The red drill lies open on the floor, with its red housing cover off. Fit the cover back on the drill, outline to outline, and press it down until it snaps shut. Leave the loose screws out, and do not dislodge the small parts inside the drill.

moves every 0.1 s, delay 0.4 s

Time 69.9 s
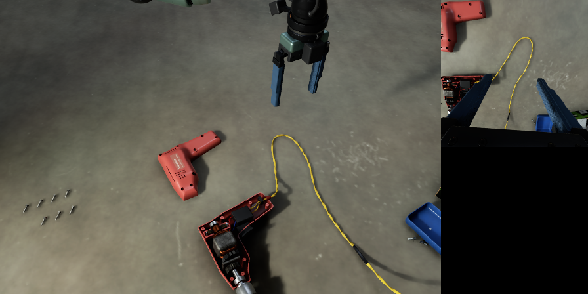C548 R537630402500600500589500546080e463572413

hold
R491504498499500499500
R478510496496500498500
R467515493494500497500
R460518492493500497500e455500518
R457520492493500497500e452495518
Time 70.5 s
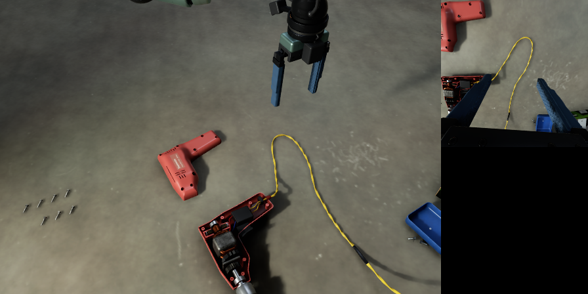C548 R537631402500600500589500546080e463572413

R456521492493500496500e453491519
R456522492493500496500
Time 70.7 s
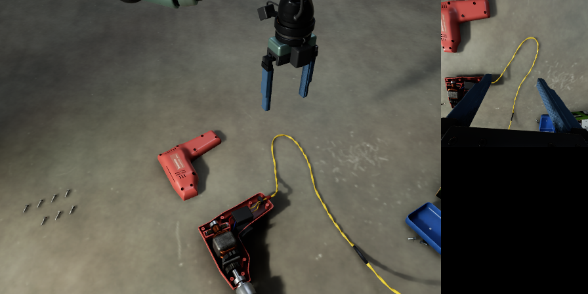C548 R531633400502600496589500546080e458573416

R456522492493500497500
R457522492493500497500
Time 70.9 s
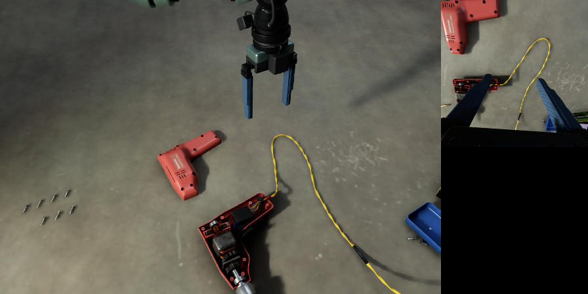C548 R522638399505599491589500546080e448574420

R457523492493500496500
R458525492492500496500
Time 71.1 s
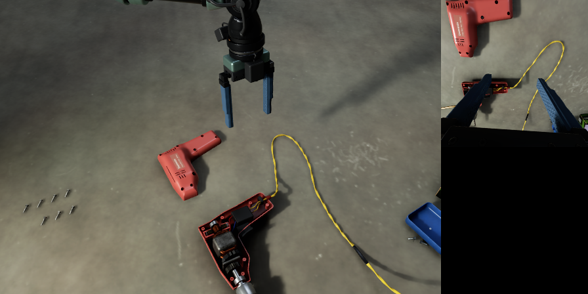C548 R512642397508599485589500546080e437572424

R459527492492500496500
R464527493493500497500
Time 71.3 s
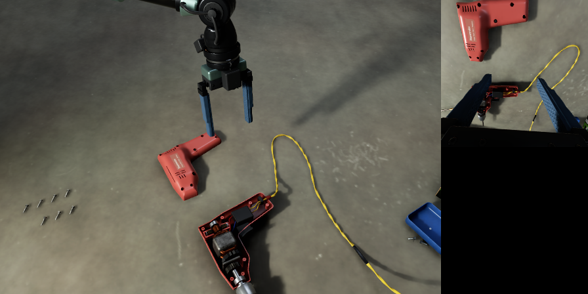C548 R502647395511597479589500546080e428569429

R471527494494500497500
R481522496496500498500
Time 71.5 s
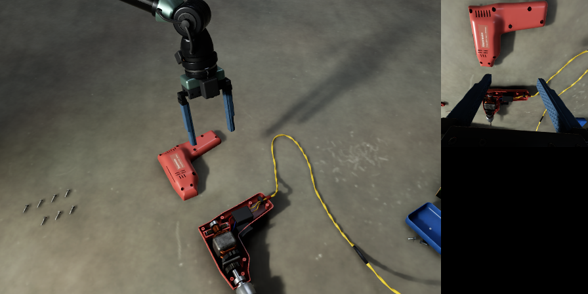C548 R493653393514596474589500546080e420565434

R490516498497500499500
R497509499498500499500
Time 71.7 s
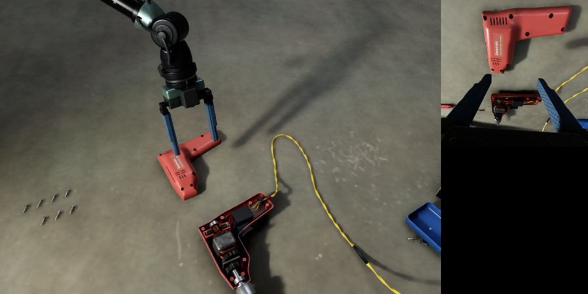C548 R484659391516593468589500546080e415563440

hold
hold
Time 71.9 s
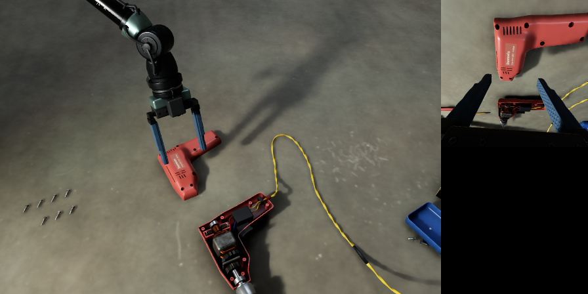C548 R478665390518592465589500546080e413563444

R500500500
hold
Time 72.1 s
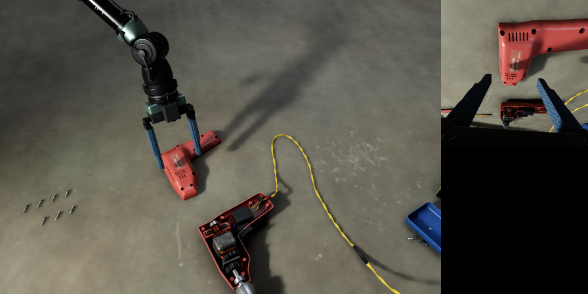C548 R477668390519591463589500546080e414564446

R500503500
R500512500
R500521499
R500521499
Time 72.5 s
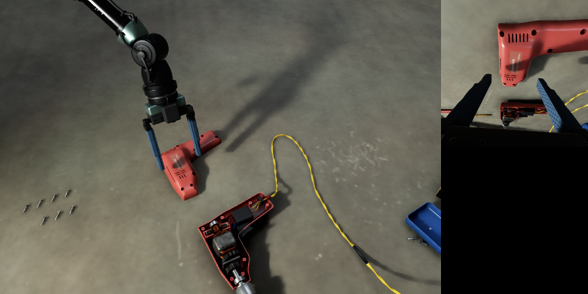C548 R477668390520591462589500546080e414565446

R500517500
R500511500
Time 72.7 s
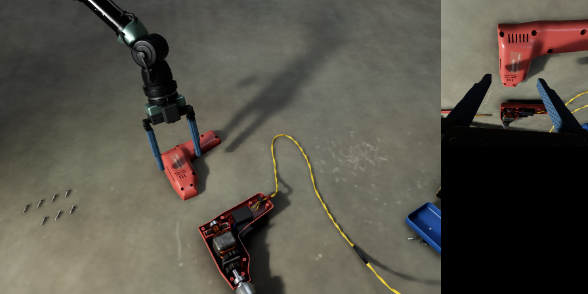C548 R477668390519591462589500546080e414565446

R500506500500500500460
R500502500500500500460
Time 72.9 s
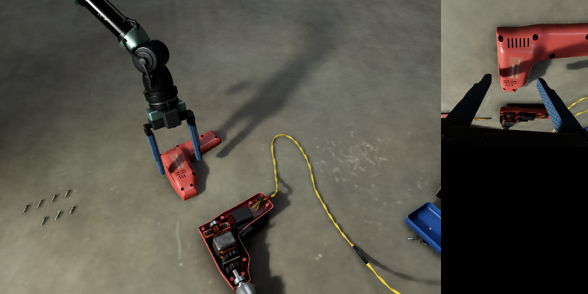C548 R477673390519591463589500546080e416567446

R500501500500500500460
R500501500500500500460
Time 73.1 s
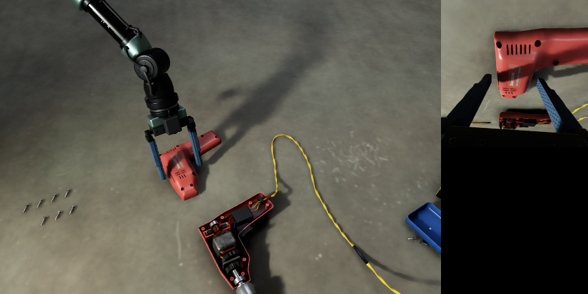C548 R477677390520591462589500546080e418569446

R500501500500500500490
R500501500500500500490
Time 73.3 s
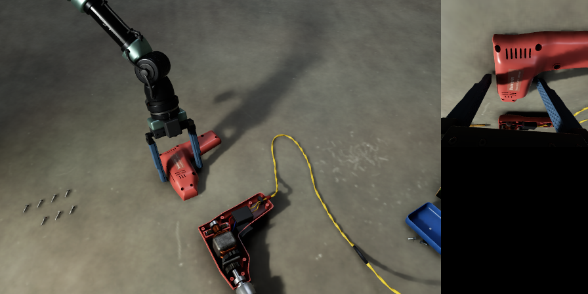C548 R477678390520591462589500546078e419570446

R500501500500500500490
hold
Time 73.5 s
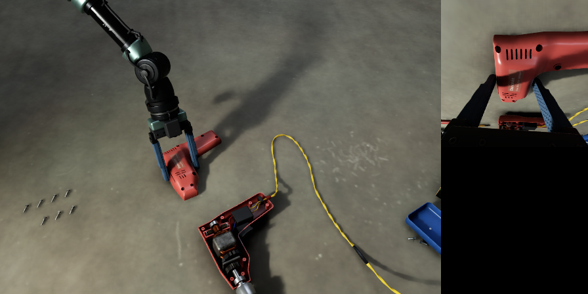C548 R477679390520591462589500546064e419570446

hold
R500493500
R500484499
R502473494500501500500
R506466488
R512468478
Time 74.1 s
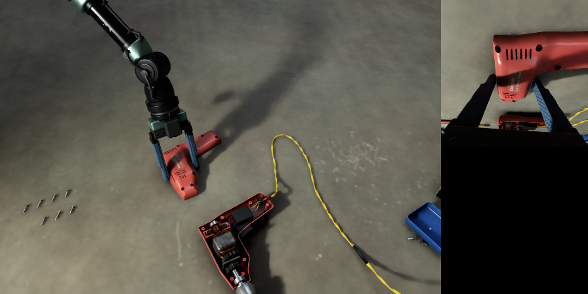C548 R477679390520591462589500546064e419570446

R518474466
R521484459500501500500
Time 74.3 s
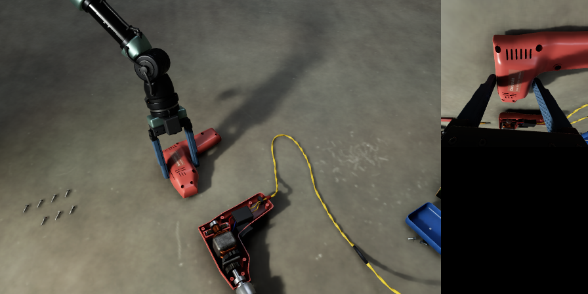C548 R477675390519591462589500546064e417568446

R523492456
R524498455e527502464
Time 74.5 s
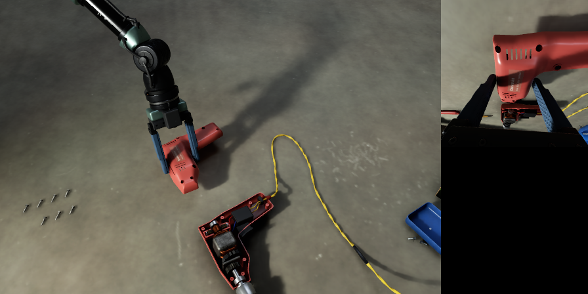C548 R478668387519591462589500545064e415565445

R523500456e529500465
R520501462e527500472
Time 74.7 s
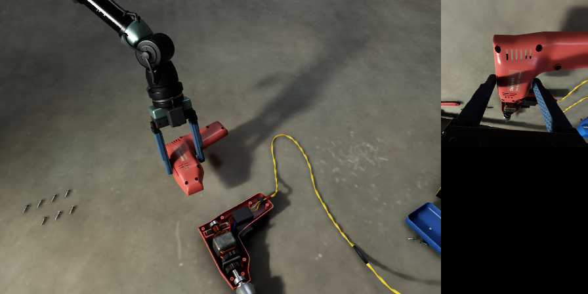C548 R482662380519591462589500545064e416564439

R515501471e523500480
R509500480499501500500
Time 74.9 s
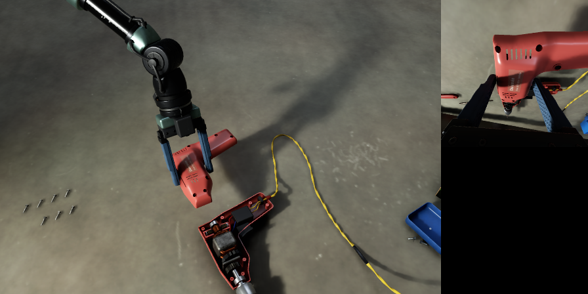C548 R487660370519591462590500545064e421564431

R505500489
R502500495
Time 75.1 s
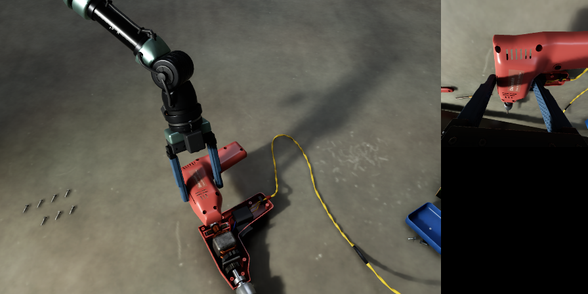C548 R492660360519591462590500545064e428564423

hold
hold
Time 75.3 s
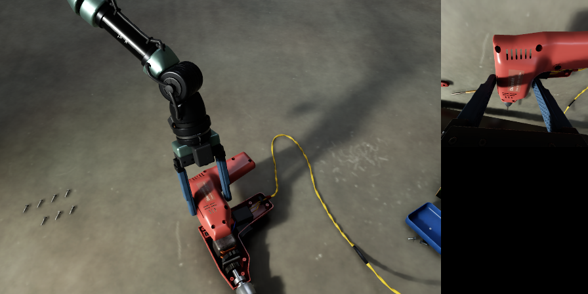C548 R496661354519591462590500545064e433564418

hold
hold
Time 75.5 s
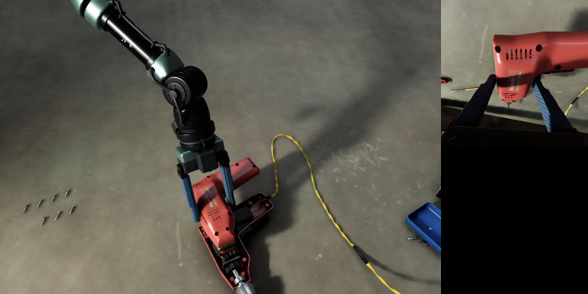C548 R497661351518591462590500544064e435564417

hold
hold
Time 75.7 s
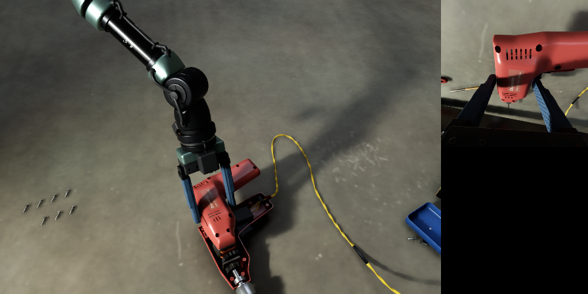C548 R497661350518590461590501544064e436564417

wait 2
R504500493
R508501484
R512502476501500500500
R514504471
R512507476
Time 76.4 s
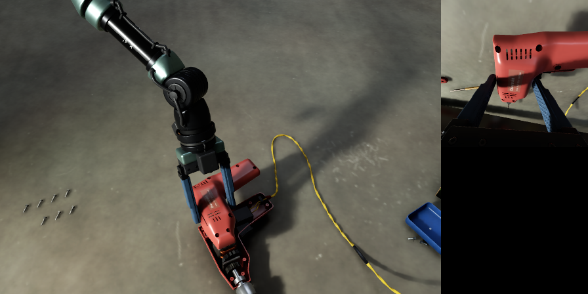C548 R497661350518590461590501544064e436564417

R508510485
R503512493
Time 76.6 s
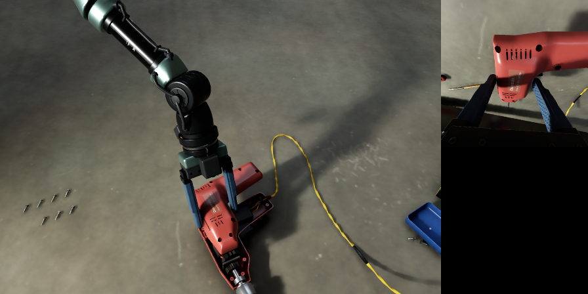C548 R499661347518591462590500544064e439564414

R501512499
R500511501
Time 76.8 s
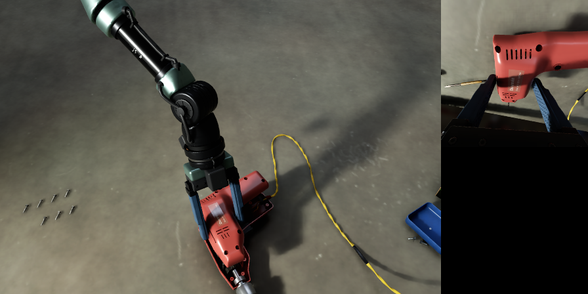C548 R502662341518591462590500544064e446563410

R500509500
R499507500
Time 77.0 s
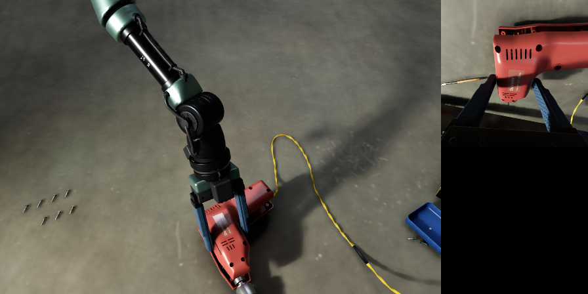C548 R504664337518591462590500544064e451564408

R500506500
R500505500
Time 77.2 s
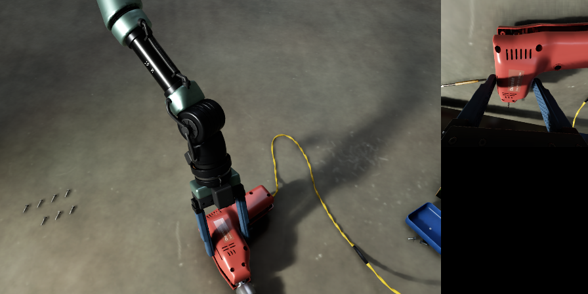C548 R504667337518591462590500544064e454565408

R500504500
R500503500
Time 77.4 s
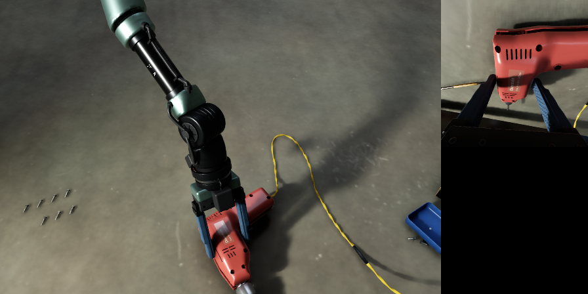C548 R504669337518591462590500544064e456566409

R500504500
R500503500
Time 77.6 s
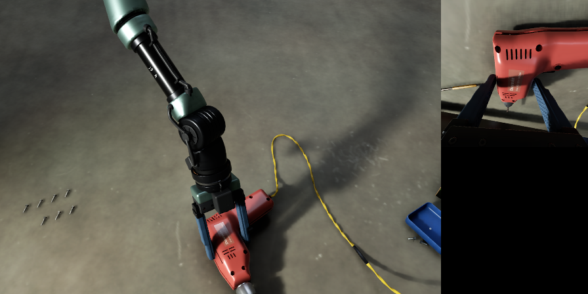C548 R504670337518591462590500544064e457566409

R500501500
hold
